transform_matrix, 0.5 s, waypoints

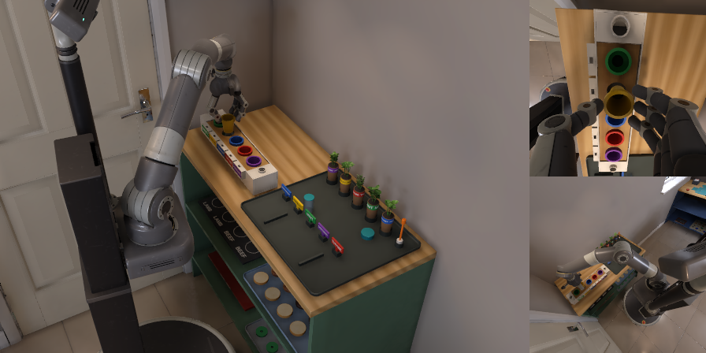R 449 523 152, 3 1 -100, 99 14 3, 51, tips 0 -36 176, 30 32 178, 0 38 179, -30 31 178. Base. Camera -47 -1231 1309, 27 73 -62, 94 -35 0
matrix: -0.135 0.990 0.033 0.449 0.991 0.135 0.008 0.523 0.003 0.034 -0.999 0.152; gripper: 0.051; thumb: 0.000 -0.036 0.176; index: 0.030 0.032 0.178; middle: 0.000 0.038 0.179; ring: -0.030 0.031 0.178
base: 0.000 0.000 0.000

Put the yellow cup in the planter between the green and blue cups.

matrix: -0.135 0.990 0.044 0.448 0.991 0.135 0.000 0.521 -0.006 0.043 -0.999 0.132; gripper: 0.037; thumb: 0.000 -0.032 0.175; index: 0.030 0.034 0.178; middle: 0.000 0.031 0.178; ring: -0.030 0.032 0.178
